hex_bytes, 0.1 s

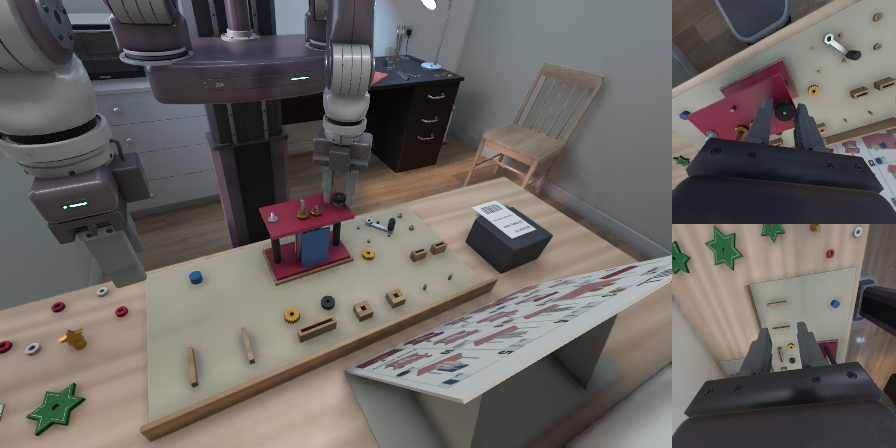R -215 262 233, 0 100 0, -46 0 89, 37. L 24 344 486, 0 100 0, 99 0 -16, 32. Base. Camera 497, 3 65 76, 100 -5 0

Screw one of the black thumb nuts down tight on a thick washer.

8008008008008008009B17FC8027FF804802563A95800800800
